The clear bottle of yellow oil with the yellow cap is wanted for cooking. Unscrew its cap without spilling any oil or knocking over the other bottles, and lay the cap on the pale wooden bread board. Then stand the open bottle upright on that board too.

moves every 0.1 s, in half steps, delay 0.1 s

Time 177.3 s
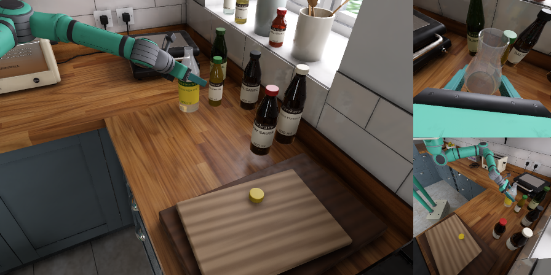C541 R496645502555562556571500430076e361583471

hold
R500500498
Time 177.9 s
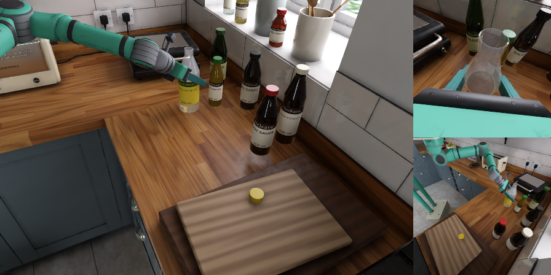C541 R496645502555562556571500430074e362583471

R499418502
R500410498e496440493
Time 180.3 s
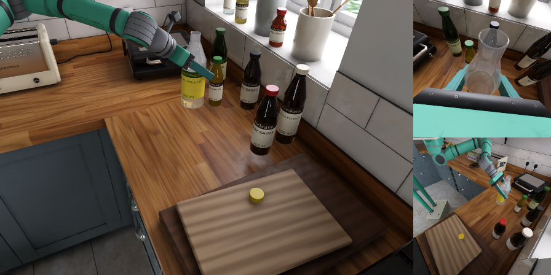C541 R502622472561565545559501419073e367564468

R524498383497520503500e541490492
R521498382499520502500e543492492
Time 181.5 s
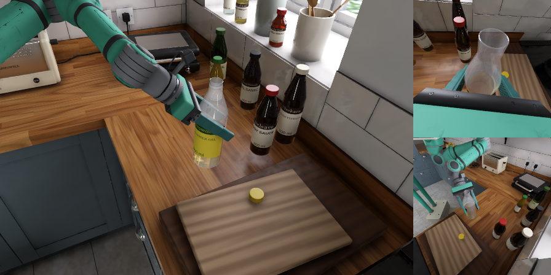C541 R517622398573567514520499402073e401562459

R520500386499518496500e569506463
R519502391501518496500e569508461
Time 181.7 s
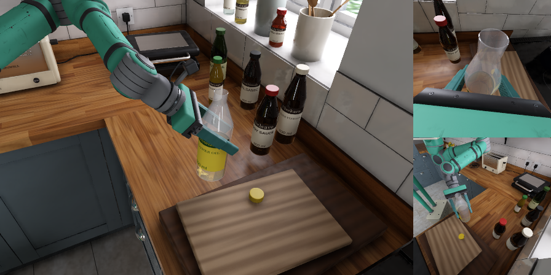C541 R520623385575565509513499401073e409563456

R518504395501518496500e565510460
R515506408501516496500e557512464
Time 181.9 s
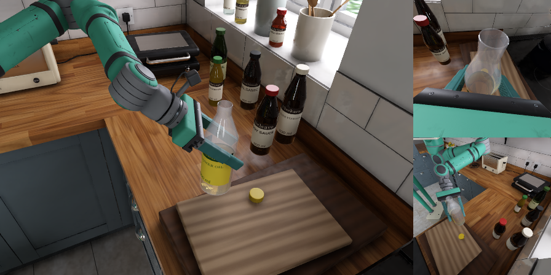C541 R522623373577564504506499400073e416564451

R514508427500512498500e546512469
R509514451500508498500e532514478
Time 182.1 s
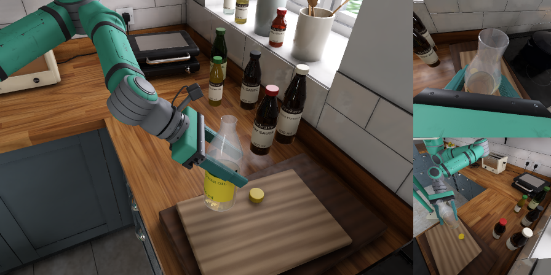C541 R524624362578563500500500400073e423566447

R505520468500506498500
R501526485
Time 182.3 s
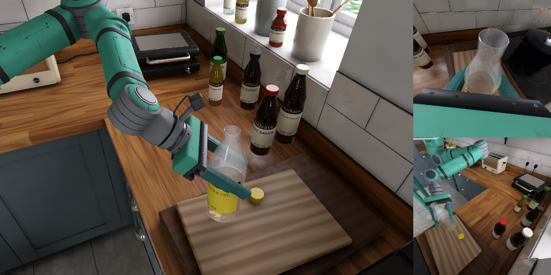C541 R525625357578562498497500400073e427567444

R499524494
R498514500
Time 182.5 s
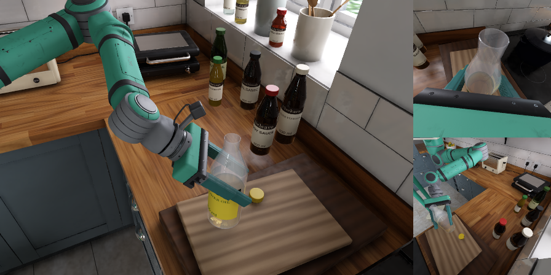C541 R526628355579561496496500400073e428570444

R500504498
hold
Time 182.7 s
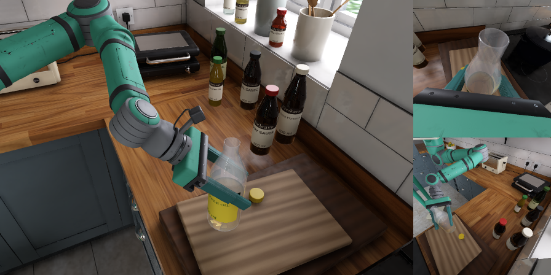C541 R526630355579561496496500400073e429571444

R498500500
R498502500500500500540
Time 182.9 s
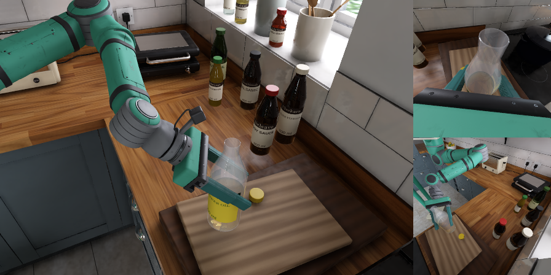C541 R526630354579562497496500400073e429571444

R500502500500500500540
R500502500500500500540
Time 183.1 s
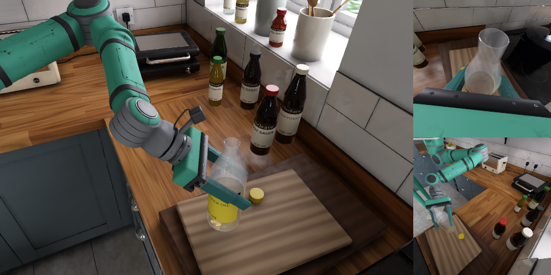C541 R525630354579561497496500400075e429571444

R500500502500500500522
hold
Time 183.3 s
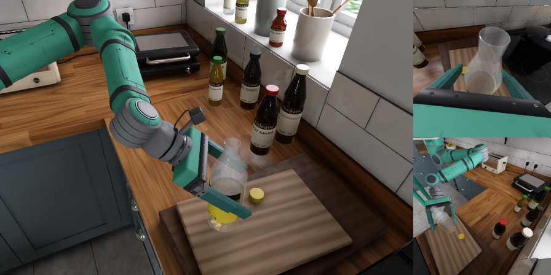C541 R526631355579561497496500400115e429572444

hold
R496496499
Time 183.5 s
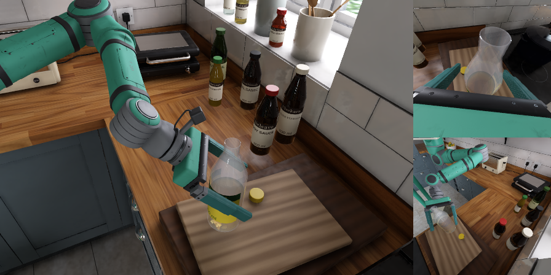C541 R526631355579562497495500400128e429572444

R477482499
R455466502e476468512
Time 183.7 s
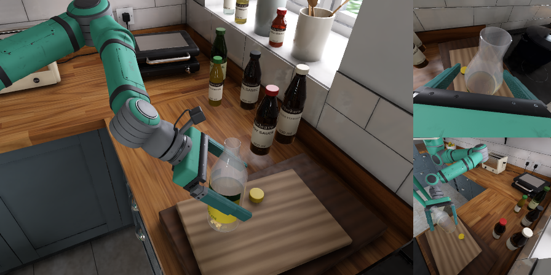C541 R525630355579562497496500400128e429571444

R433452504e465454517
R420442502e457448518
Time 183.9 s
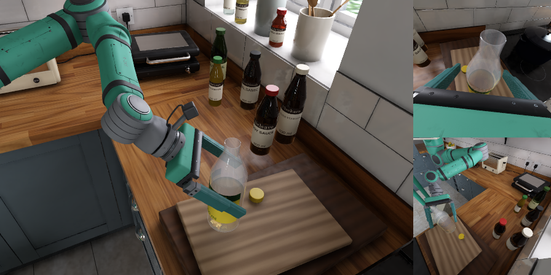C541 R521627355579561497496500400128e426568445

R417438503e451446518
R419440505e450446516
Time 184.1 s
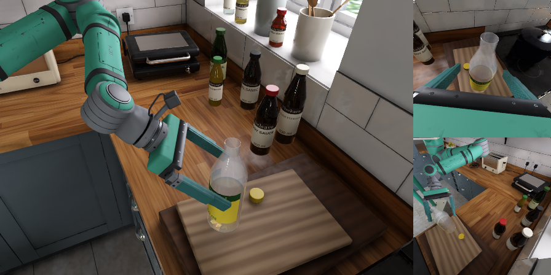C541 R512621355579561496495500400128e422563447

R433450504e460460512
R451464501e474488512
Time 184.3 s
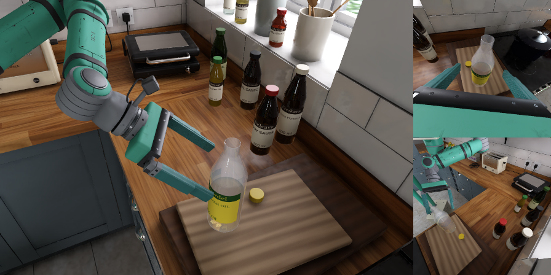C541 R503614356579561496495500400128e416557449

R473482500e490504509
R491494498e499506502
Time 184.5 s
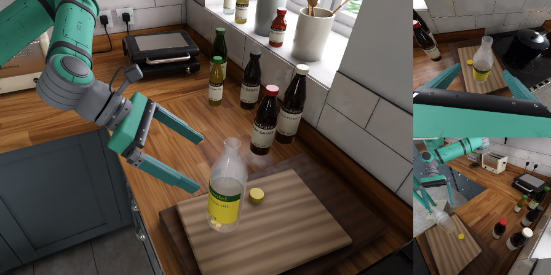C541 R498610356579561496495500400128e413555451

R500500502
hold
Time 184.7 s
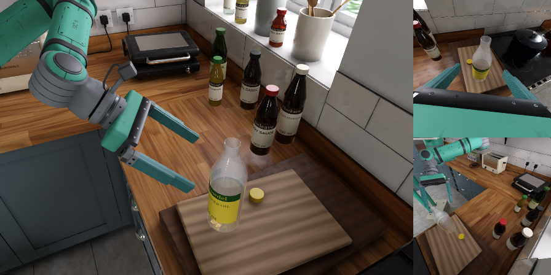C541 R497609355579561496495500400128e413556451

hold
hold
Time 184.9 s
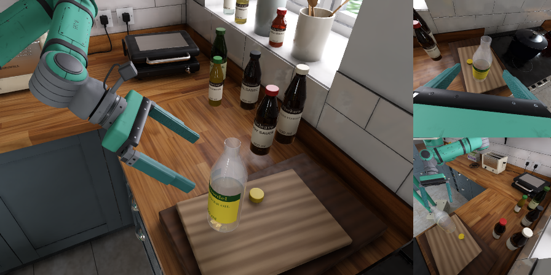C541 R497609356579562496495500400128e413556451

R499498504
R497498505
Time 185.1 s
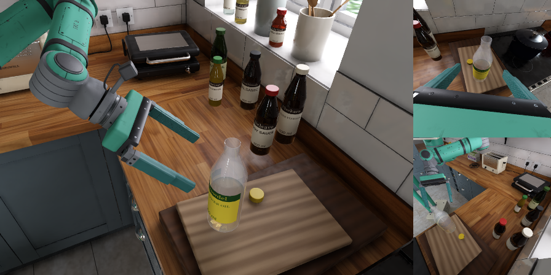C541 R497609356579562497496500400128e413556451

hold
R498500499
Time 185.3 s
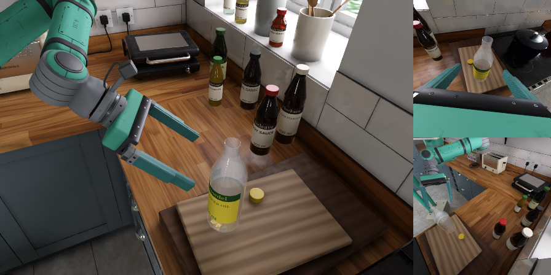C541 R496609357579562497496500400128e412556451

hold
hold
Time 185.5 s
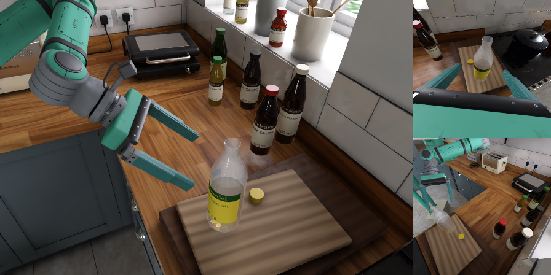C541 R496609356579562497496500400128e412556451

hold
hold
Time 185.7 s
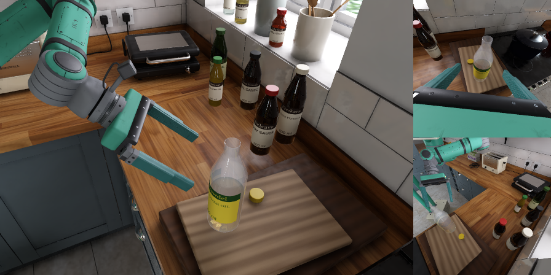C541 R496609356579562497495500400128e412556451

hold
hold
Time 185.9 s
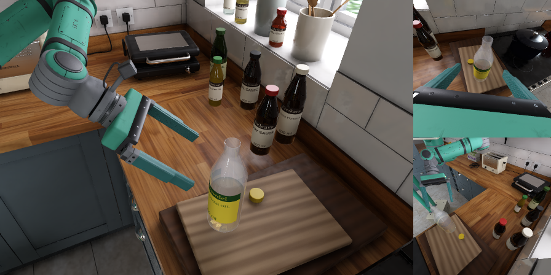C541 R496609357579562497496500400128e412556451

R500500500
hold
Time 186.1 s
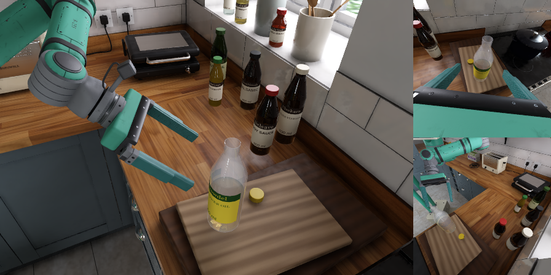C541 R496609356579562497496500400128e412556451

hold
hold
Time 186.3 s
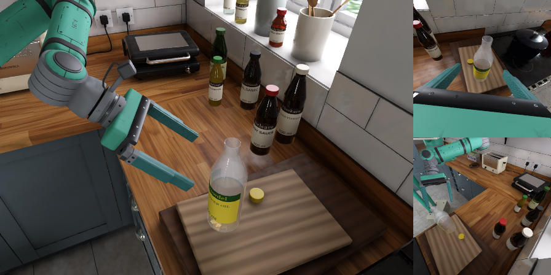C541 R496609356579562497496500400128e412556451

hold
hold
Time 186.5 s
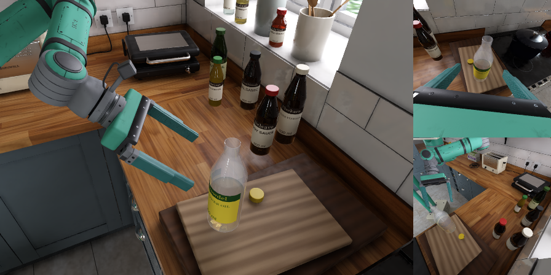C541 R496609356579562497495500400128e412556451

R501500498
R500498498
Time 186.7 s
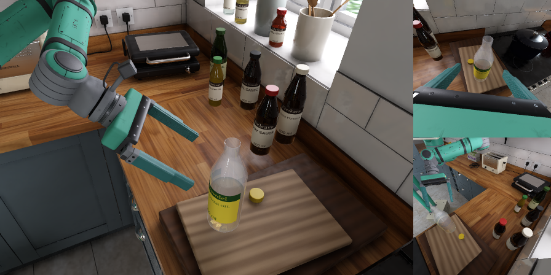C541 R496609356579562496495500400128e412556451

R500500502
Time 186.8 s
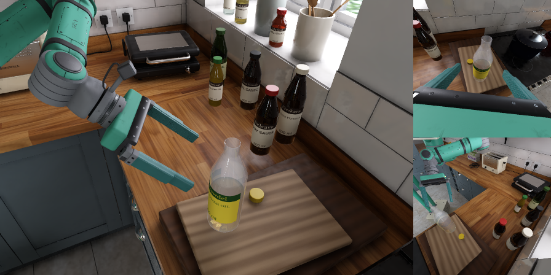C541 R496609356579562496495500400128e413556451

R499500504
done
